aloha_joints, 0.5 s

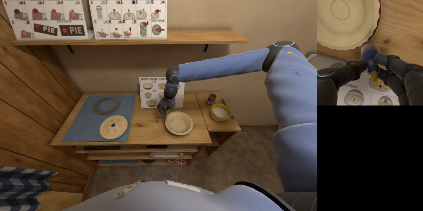R joints 92 31 -107 119 -70 -21 69, 676 -54 171, 25 8 -97, -30 95 0, 11, tips 0 -16 176, 15 18 178, -15 17 178. Torso joints 861. Base. Head 0 49. Camera 136 -5 834, 66 0 -75, 0 -100 0
[1.604, 0.537, -1.862, 2.084, -1.224, -0.359, 1.199, 0.07, 0.000, -0.016, 0.176, 0.015, 0.018, 0.178, -0.015, 0.017, 0.178, 0.861, 0.000, 0.000, 0.000, 0.000, 0.848]

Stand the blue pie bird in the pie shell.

[1.570, 0.761, -1.909, 2.204, -1.179, -0.426, 1.070, 0.00, 0.000, -0.008, 0.173, 0.015, 0.011, 0.176, -0.015, 0.010, 0.176, 0.863, 0.000, 0.000, 0.000, 0.001, 0.847]
